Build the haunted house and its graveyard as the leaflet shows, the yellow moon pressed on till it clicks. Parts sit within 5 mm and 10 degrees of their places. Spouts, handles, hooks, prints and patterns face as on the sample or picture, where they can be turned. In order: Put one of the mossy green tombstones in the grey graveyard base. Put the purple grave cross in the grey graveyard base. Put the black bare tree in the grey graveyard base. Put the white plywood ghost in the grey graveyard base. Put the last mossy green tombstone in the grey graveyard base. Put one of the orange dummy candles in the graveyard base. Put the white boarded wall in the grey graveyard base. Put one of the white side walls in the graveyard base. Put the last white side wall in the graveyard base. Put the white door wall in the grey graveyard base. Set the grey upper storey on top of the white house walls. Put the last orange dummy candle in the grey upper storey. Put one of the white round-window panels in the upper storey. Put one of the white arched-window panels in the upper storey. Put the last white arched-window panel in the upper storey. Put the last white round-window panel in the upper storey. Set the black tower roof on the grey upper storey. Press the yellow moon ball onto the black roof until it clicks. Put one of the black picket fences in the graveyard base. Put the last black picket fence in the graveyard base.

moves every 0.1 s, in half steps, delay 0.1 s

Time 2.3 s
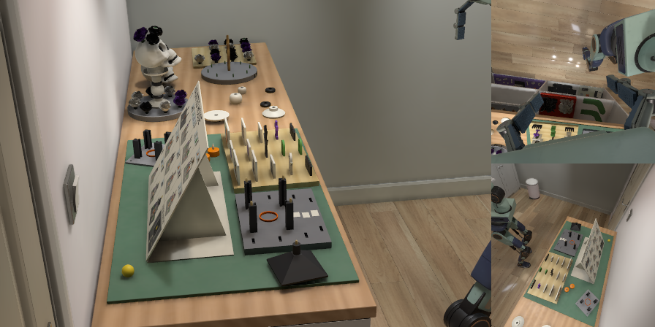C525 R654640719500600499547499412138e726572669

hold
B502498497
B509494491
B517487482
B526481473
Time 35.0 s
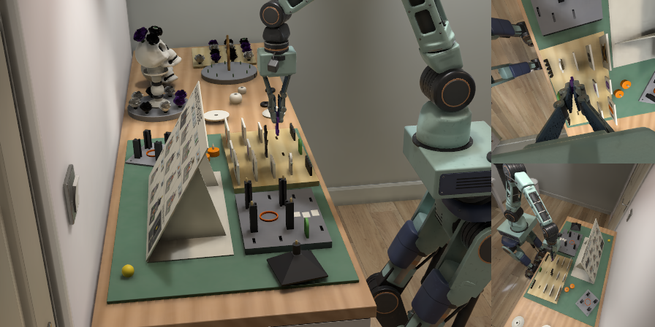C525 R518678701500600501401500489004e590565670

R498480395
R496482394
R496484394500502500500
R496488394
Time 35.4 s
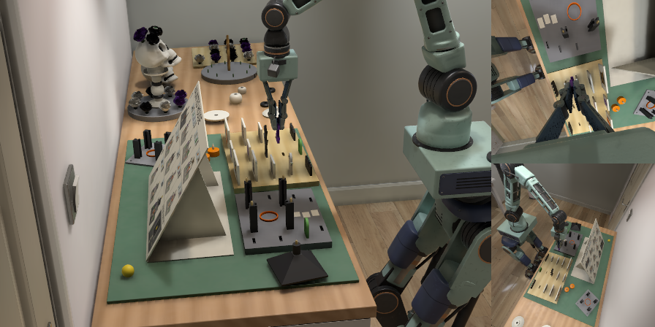C525 R517674678500600501401500490004e595564666

R498492395497500500500
R496494394497500500500
R496500394
R498506393
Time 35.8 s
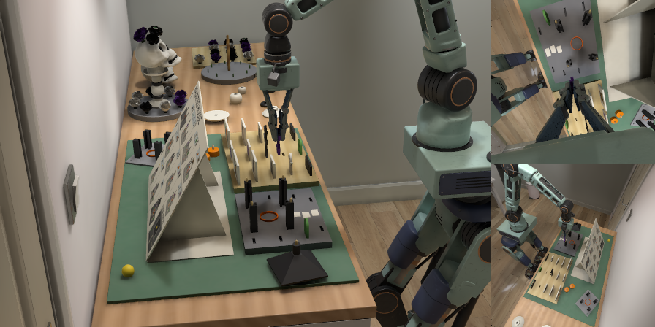C525 R517672655500600501400500490004e595564661

R496512394
R497518397
R497530400e478516451
R498542404
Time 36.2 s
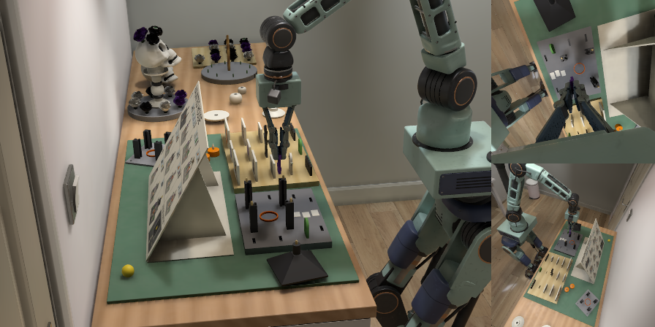C525 R516675632500600501400500490004e591567652

R498558412
R497572425
R496580449
R499580469
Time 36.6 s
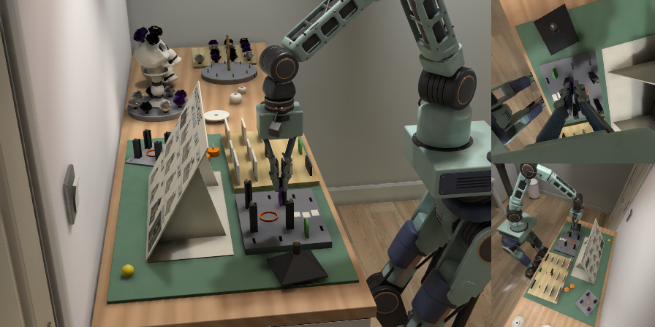C525 R515691614501600502400501490004e583574641

R500562486
R499538496
R500518500
hold
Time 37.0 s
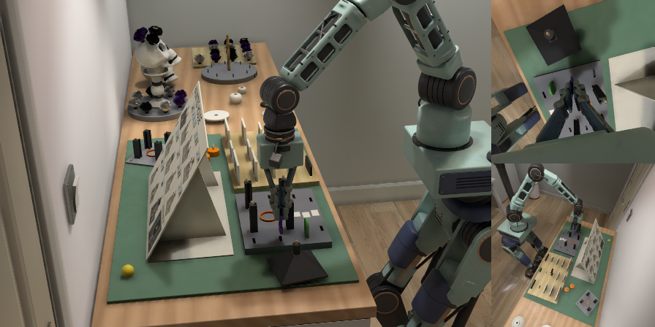C525 R515700612500600501400500491004e580577638

hold
hold
R499500501500502500500
R499502501
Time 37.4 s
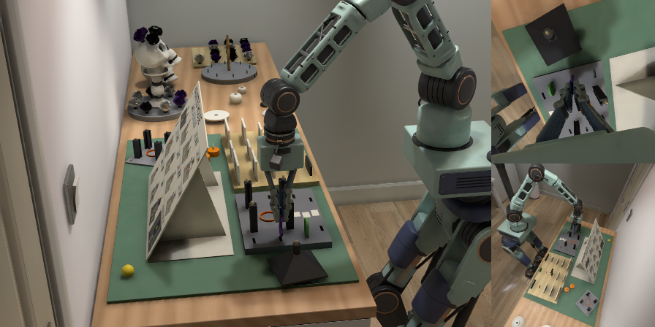C525 R515701612500600501400500491004e580577638

R500506500
R500510500
R500510500
R500510500
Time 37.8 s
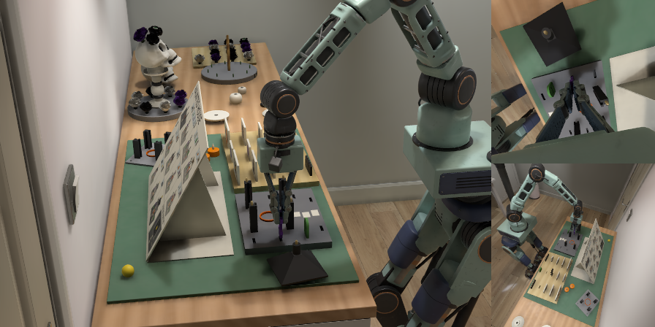C525 R515702612500600501400500491004e579578637

R500510500
R500510500
R500510500
R500510500
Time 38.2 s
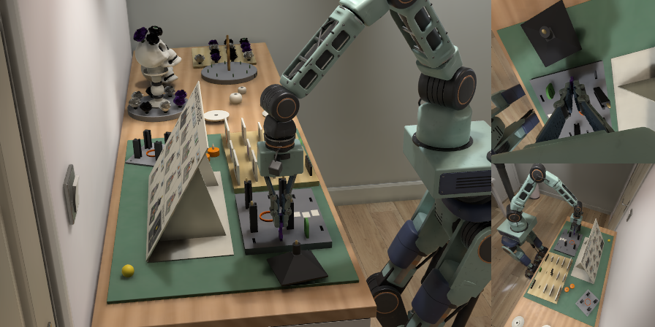C525 R515705612500600501400500491004e578579636

R500510500
R500510500
R501510501
R501512501
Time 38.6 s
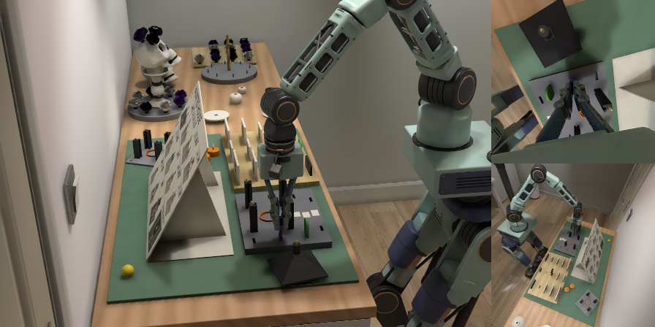C525 R515706612500600501400500491004e577579636

R500512500
R500516500
R499518501
hold
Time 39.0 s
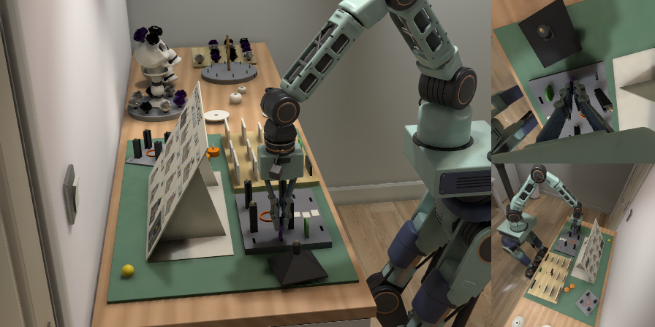C525 R515706612500600501400500491004e577580636

R499502499
R500502500
hold
hold
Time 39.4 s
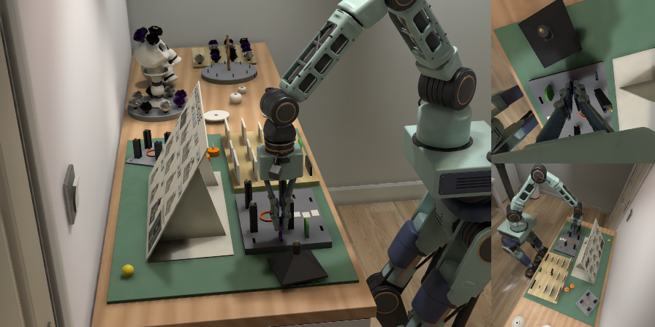C525 R515706612500600501400500491004e577580636

hold
hold
R500502500500500500512
R501502501
hold
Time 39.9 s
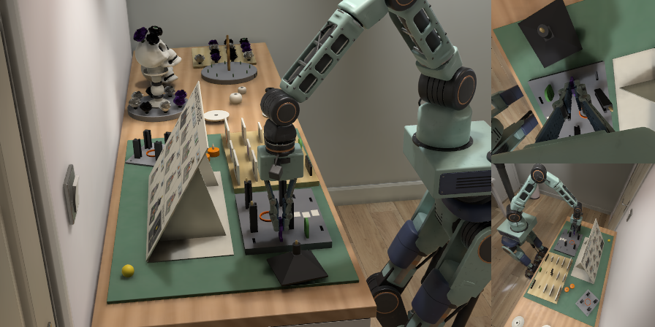C525 R515707612500600501400500491018e577580636

hold
hold
R499490499
R500476500
R499452504
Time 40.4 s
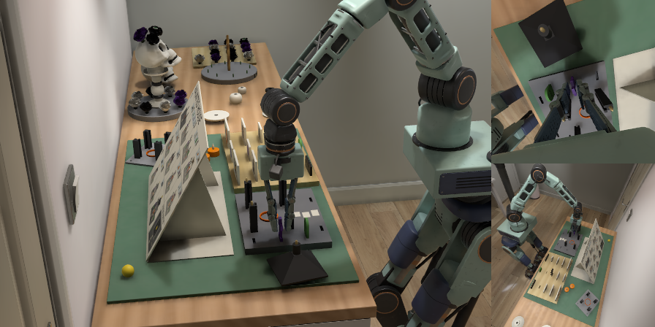C525 R515705612500600501400500491018e578579637

R496432510
R488424533
R479426560
R472438584
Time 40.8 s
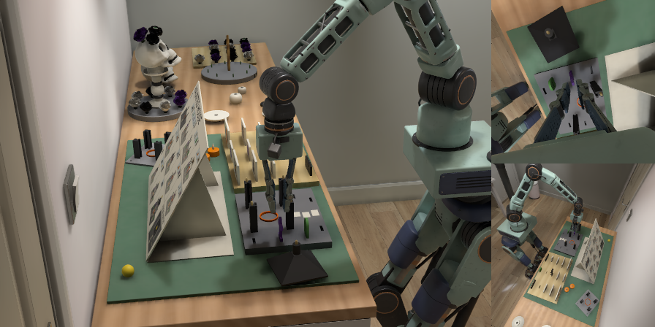C525 R512689619499600501400499491018e583573644

R472452592
R474462600
R475470604500500500504
R478476607
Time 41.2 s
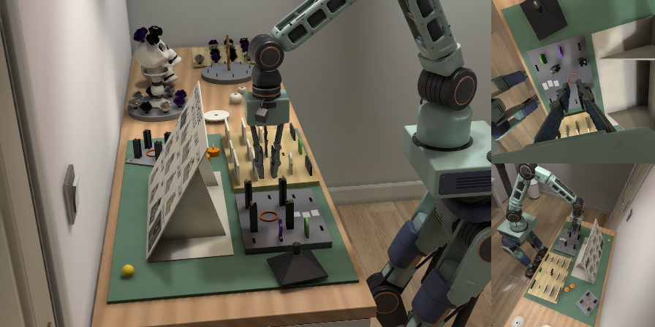C525 R507680637500600500400500491018e584570653

R481482606
R484484609
R489488609
R494490610
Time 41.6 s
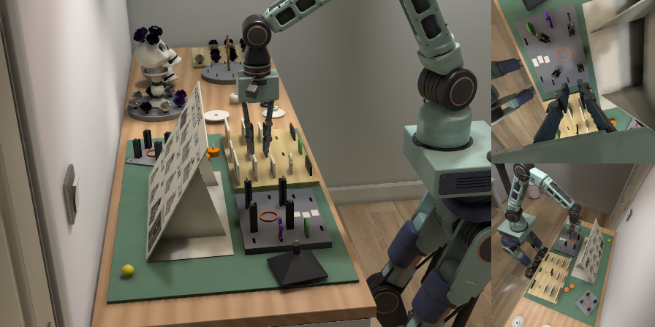C525 R504676663500600500400500491022e583569660

R498494612
R502498610501498499500
R505500610
R509502612
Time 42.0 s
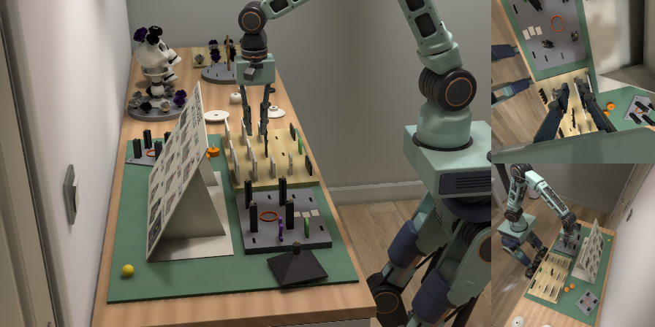C525 R504675688500600499400500490022e581569667

R513506610
R518512609
R520516606
R522524601
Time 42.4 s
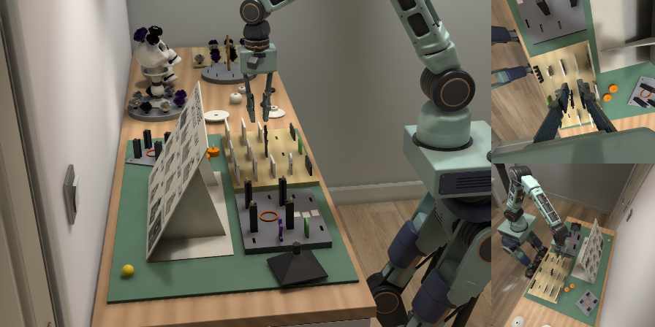C525 R507677708500600499400500490022e578570674

R523532591500498500500
R517534563
R511532535
R504520513503500500500
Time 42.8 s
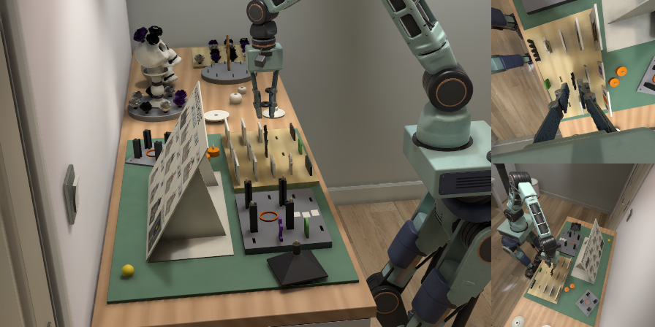C525 R512684725500600499401500489022e574573680

hold
hold
hold
hold
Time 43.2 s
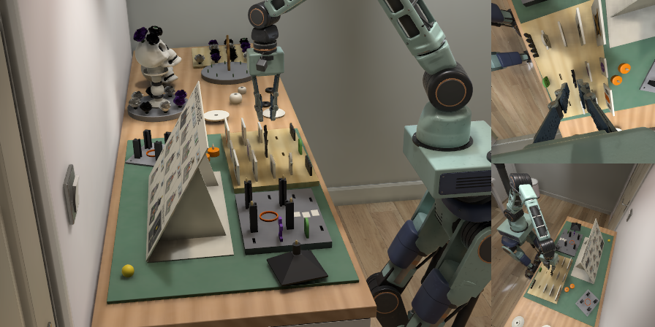C525 R512685726500600500401500489022e574573680

R499508499
R499518499
R497532500
R497542500
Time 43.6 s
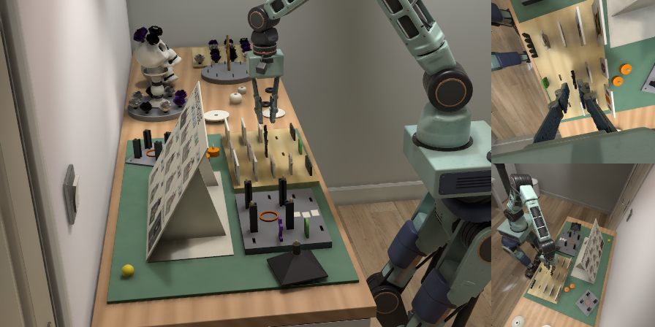C525 R511689726500600500401500490022e572574680

R497548500
R497544500
R500534500
R500522500500498500478
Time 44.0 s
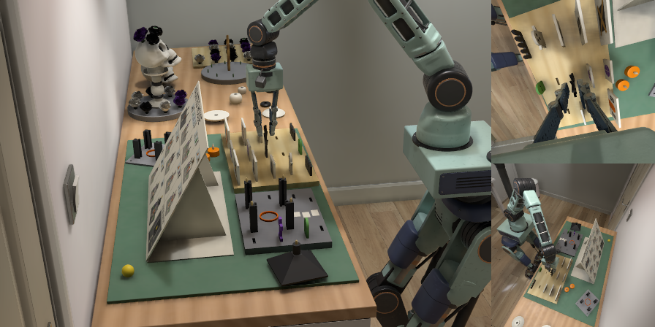C525 R511698726500600500401500489022e568577682

R500512500
R500506500
hold
hold
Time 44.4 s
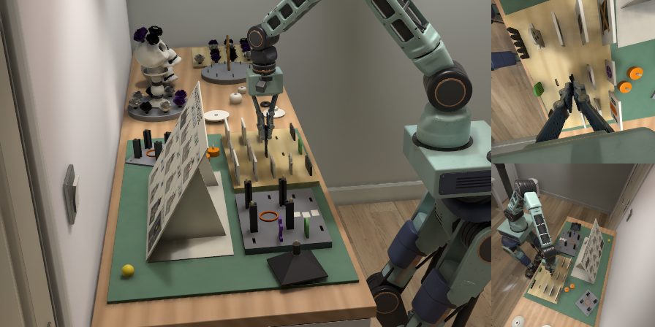C525 R511700726500600500401500489005e567578682

R500488500
R500472497
R500450492
R497438480
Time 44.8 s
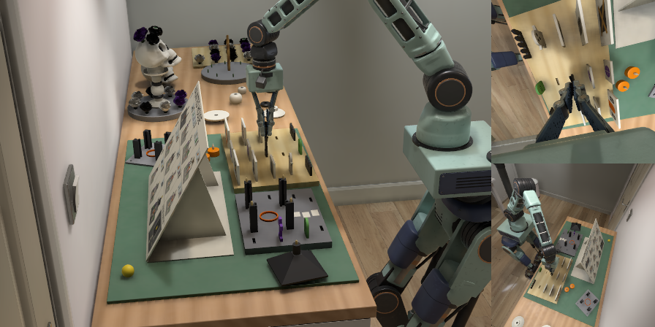C525 R511694725500600500401500488005e570576681

R495428456
R494424434500502500500
R494426419
R493432415
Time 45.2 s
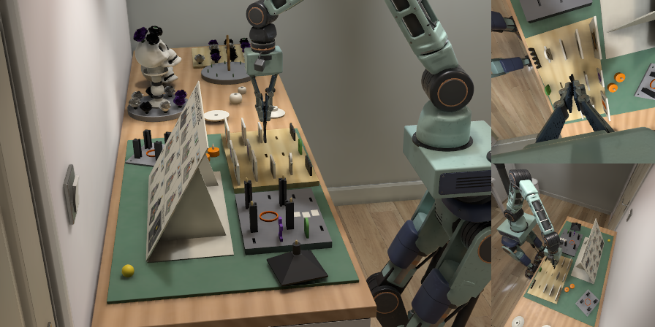C525 R510678712500600500401500489005e580569674

R491436414
R490436410
R491440408
R490442407
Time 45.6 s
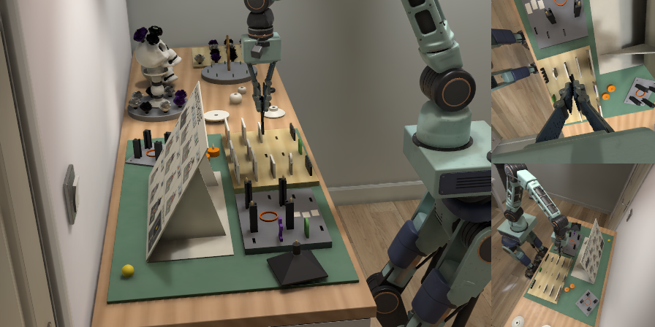C525 R508664693500600501401500489005e588566669

R491444405
R491446405
R492450404
R490450401
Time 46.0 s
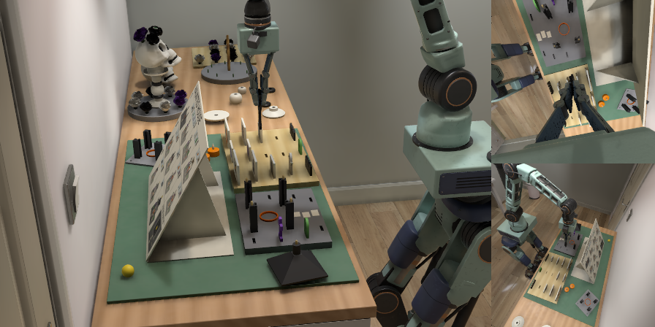C525 R505651670500600501401500489005e592565665

R490454401
R490458398497502500500
R491464397
R492472395500502500500
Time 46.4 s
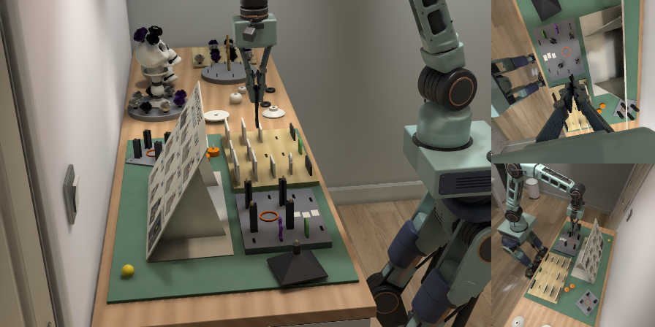C525 R503642648500600500400500490005e590566660

R491484394
R489498393
R489522396
R491546405
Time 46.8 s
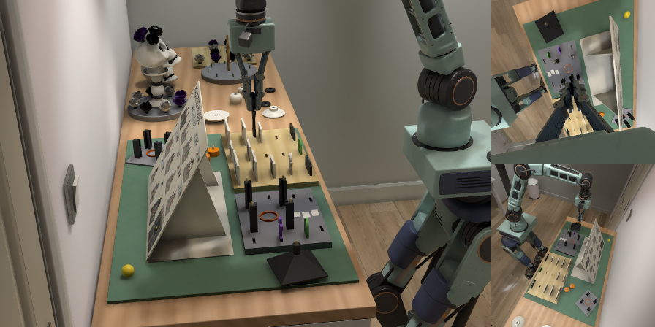C525 R501644625501600501400501491005e585569652

R493570424
R495588442
R496600460499502501500
R497606472
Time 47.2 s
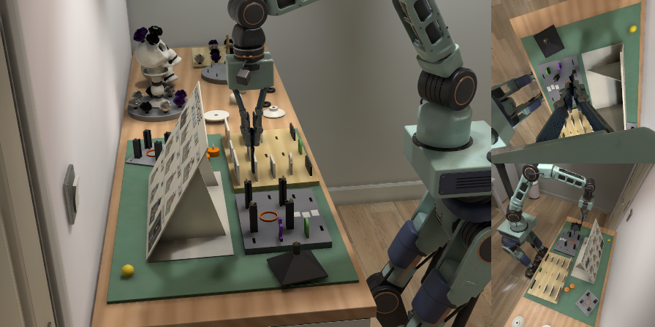C525 R500661614501600501400501491005e580574645

R498606482
R498606487
R500596492
R500580494
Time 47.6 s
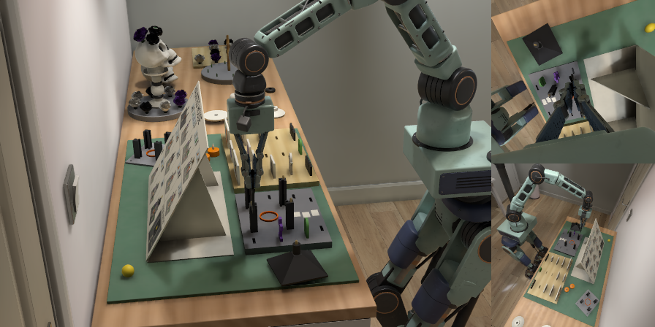C525 R499683611501600501400501492005e575579640

R501562499
R500548500
R499526501
hold
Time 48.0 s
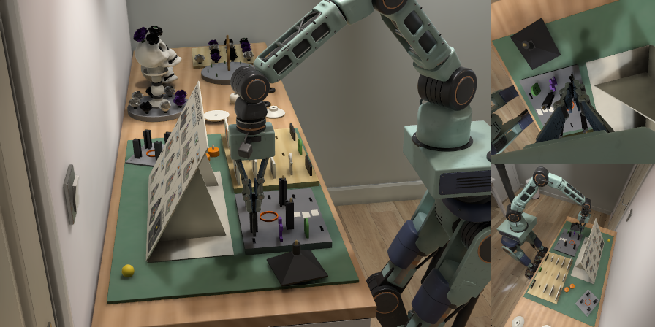C525 R500694610500600501400500492005e572582638

hold
hold
hold
R499502499
R497506497
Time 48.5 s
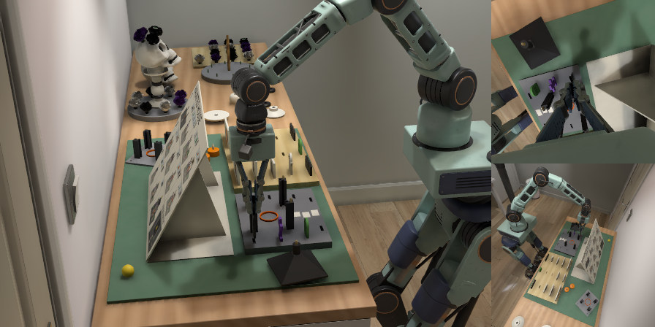C525 R499694610500600501400500492005e572582638

R497510497
R499510499499500499500
R500510500
R500510500
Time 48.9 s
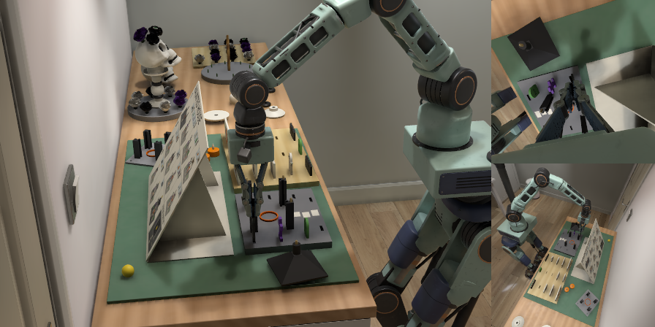C525 R499696610501600500400501492005e570583638

R500510500
R500510500
R500510500
R500512500
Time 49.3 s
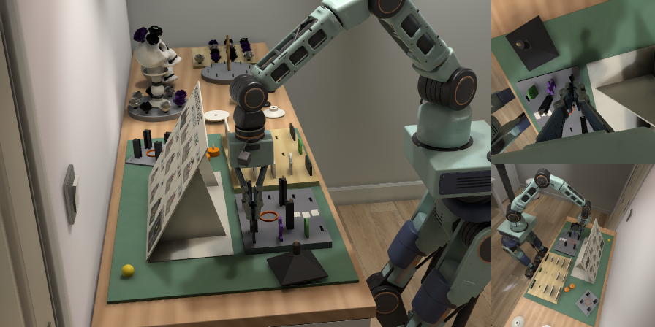C525 R499698610501600500400501492005e570584637

R500512500
R500512500
R500512500
R500512500
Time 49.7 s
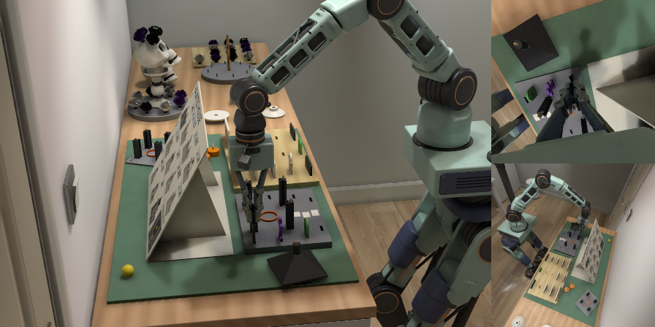C525 R499699610501600500400501492005e569584637

R500516500
R500518500
R500520500
hold
R499502499
hold
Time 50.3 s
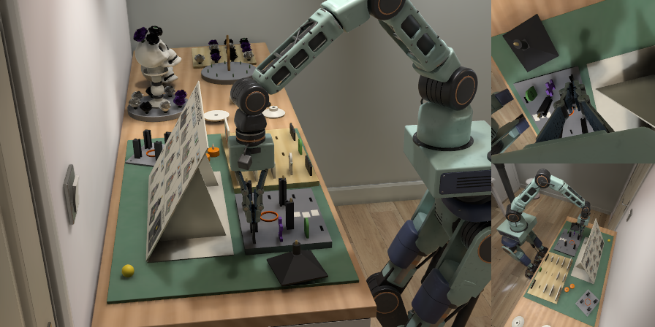C525 R499699610500600500400500492005e569585637

hold
hold
hold
hold
